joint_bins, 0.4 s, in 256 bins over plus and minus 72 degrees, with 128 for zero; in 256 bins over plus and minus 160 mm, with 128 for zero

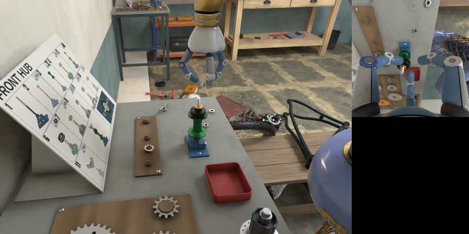R joints -72 -54 -89 105 -55 82 -141, 326 -332 172, -1 0 -100, -71 71 0, 34, tips 0 -25 133, 22 13 133, -22 13 133. Torso joints 490. Base. Camera 619 215 451, -31 -79 -53, -93 37 -1

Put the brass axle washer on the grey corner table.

117 126 121 135 124 119 141 61 128 128 128 128 128 128 128 128 128 128 128 128 128
